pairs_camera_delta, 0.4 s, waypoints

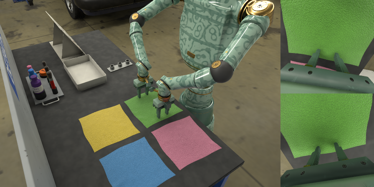R 17 6 1331, -1 76 64, -84 34 -42, 46. L 126 115 1203, 1 76 64, 84 -35 41, 46. Base. Camera 885, 0 -76 -65

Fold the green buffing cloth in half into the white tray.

R: position x=+0 y=+4 z=+3 | L: position x=+0 y=+4 z=+3 rotation rx=-0.1 ry=+0.0 rz=+0.0 | base forward=+0 left=+0 turn_left=+0.0
